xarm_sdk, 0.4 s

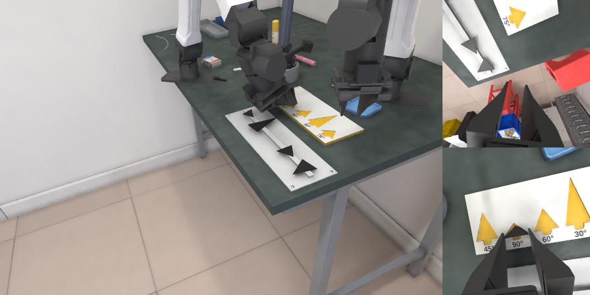R 183 61 31, -30 31 -90, 71 70 0, 39. L 368 210 125, 12 5 -99, -20 98 2, 27. Camera 918 199 446, -72 -34 -61, -37 92 -9
right.set_servo_cartesian([182.5, 61.5, 30.6, 180.0, -25.4, 134.7])
right.set_gripper_position(441)
left.set_servo_cartesian([368.2, 210.2, 125.2, 178.6, 7.1, -168.6])
left.set_gripper_position(305)

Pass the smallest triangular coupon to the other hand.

right.set_servo_cartesian([181.0, 62.5, 26.7, 179.5, -25.6, 134.5])
right.set_gripper_position(436)
left.set_gripper_position(309)
